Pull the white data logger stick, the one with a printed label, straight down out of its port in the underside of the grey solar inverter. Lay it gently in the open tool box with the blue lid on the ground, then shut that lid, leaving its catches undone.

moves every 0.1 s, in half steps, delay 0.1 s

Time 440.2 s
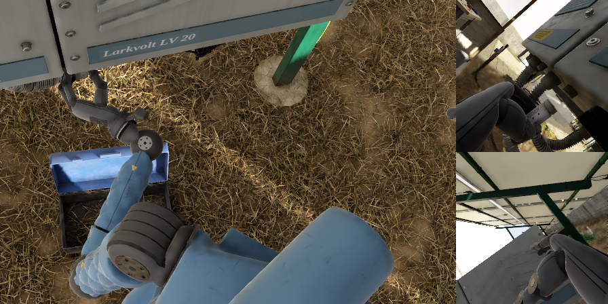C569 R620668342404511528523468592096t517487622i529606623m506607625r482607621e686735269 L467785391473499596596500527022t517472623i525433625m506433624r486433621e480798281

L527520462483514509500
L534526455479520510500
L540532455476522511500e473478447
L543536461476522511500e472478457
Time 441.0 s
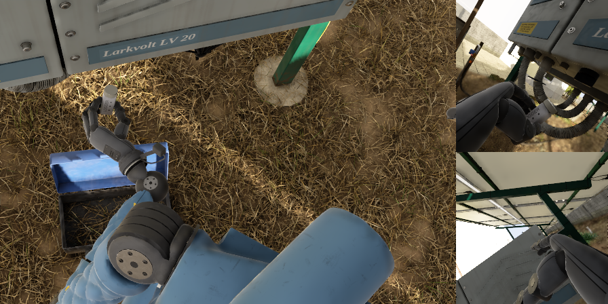C569 R620668342404511528523468592096t517487622i529606623m506607625r482607621e686735269 L483799377498527596598520497022t517472623i525433625m506433624r486433621e471791263

L545544485475524512500
L545544485475524512500e480492503
L546542486475522512500e483494509
L545542487476522513500
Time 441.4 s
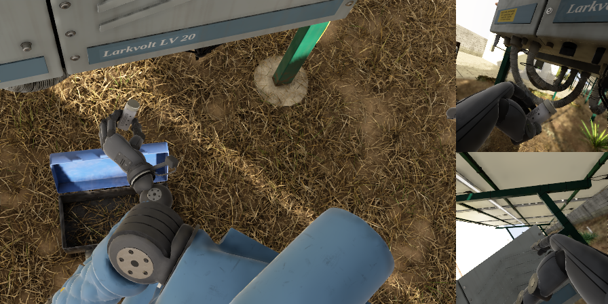C569 R620668342404511528523468592096t517487622i529606623m506607625r482607621e686735269 L494810373511546588593526475022t517472623i525433625m506433624r486433621e468789262

L545542487476522513500
L546544486475522512500t507456476m500516494
L546544486475524512500
L545544487476524511500e491502524
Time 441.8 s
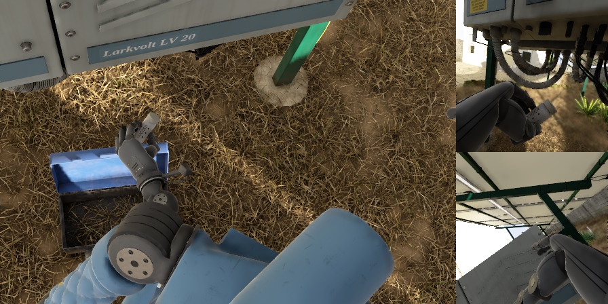C569 R620668342404511528523468592096t517487622i529606623m506607625r482607621e686735269 L504821370519563576585529455022t517472623i525433625m506433624r486433621e467789264

L544540489476520511500e495506528
L539536490479518510500
L531528491485516508500
L521518492489510506500
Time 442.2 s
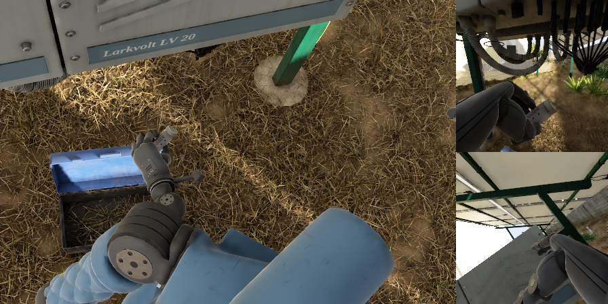C569 R620668342404511528523468592096t517487622i529606623m506607625r482607621e686735269 L514831367523576560574526438022t517472623i525433625m506433625r486433621e466790269

L510506495494506503500
hold
hold
hold
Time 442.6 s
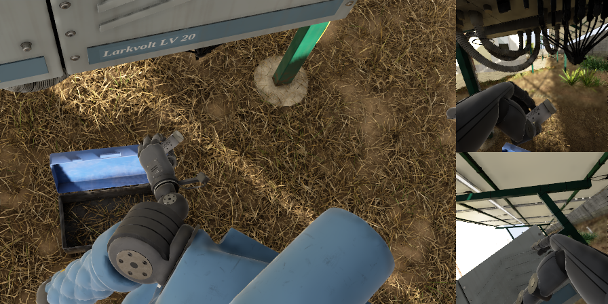C569 R620668342404511528523468592096t517487622i529606623m506607625r482607621e686735269 L517834366524580555569525433022t517472623i525433625m506433625r486433621e466791270

R500500497 L500498500
R500504497e500508500 L500504500e502508504
R499510499e501514501 L500512497e500514503
R499518499e503520503 L500518497e500520503
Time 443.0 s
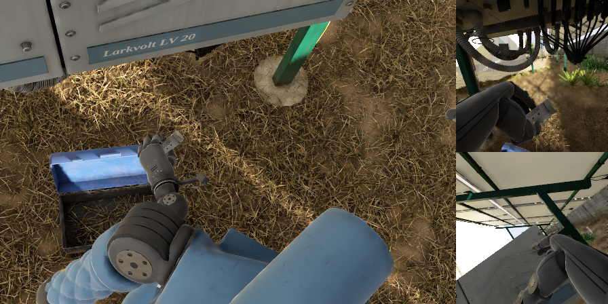C569 R620669342404510528523468592096t517487622i529606623m506607625r482607621e686736269 L517835366524580555569525433022t517472623i525433625m506433625r486433621e466791270

R499522499e503526503 L499522499e501524501
R499528499e504532504 L499528499e501530501
R500536497e506538505 L499534499e500536503
R500542497e506546505 L499540499499500499500e502540504
